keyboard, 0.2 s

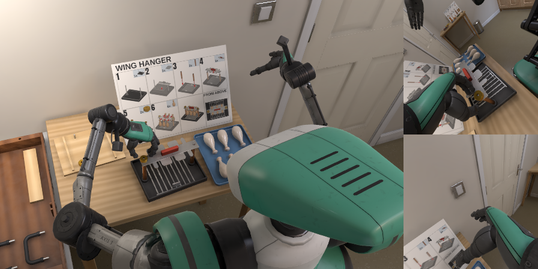R 265 827 1020, -61 64 47, 62 0 79, 96, tips 15 -12 123, 21 106 124, 4 106 125, -13 107 122, -28 104 102. L -106 1037 797, 0 100 1, -94 0 -33, 32, tips 15 -24 124, 23 -71 125, 6 -70 125, -10 -40 66, -21 -39 60. Base. Camera 1166, 6 76 65, 100 -8 0

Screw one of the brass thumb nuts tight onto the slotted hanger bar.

L> d1 s3
